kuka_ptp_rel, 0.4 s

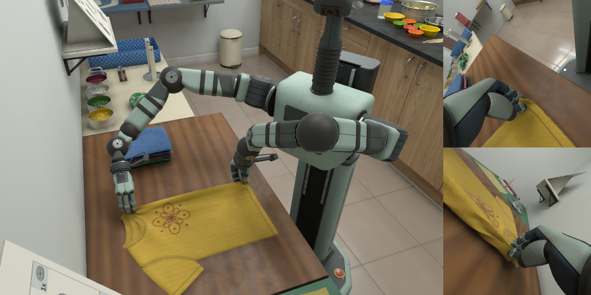R joints 111 51 23 71 -25 -43 -82, 575 -316 31, 17 29 -94, 49 80 34, 0, tips 15 37 103, 19 49 106, 2 46 105, -11 41 102. L joints 118 -10 67 113 27 -12 -80, 243 -136 30, 8 17 -98, 47 86 19, 0, tips 14 -35 103, 17 -48 106, 2 -47 105, -11 -42 103. Torso joints 648. Base. Camera 938 401 835, -59 -54 -60, -67 74 0

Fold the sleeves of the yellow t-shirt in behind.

R: PTP_REL {A1 -3.49, A2 1.82, A3 2.14, A4 -2.20, A5 -2.70, A6 -1.74, A7 -0.04}
L: PTP_REL {A1 -0.34, A2 -2.89, A3 -0.07, A4 -1.79, A5 0.48, A6 0.51, A7 0.83}
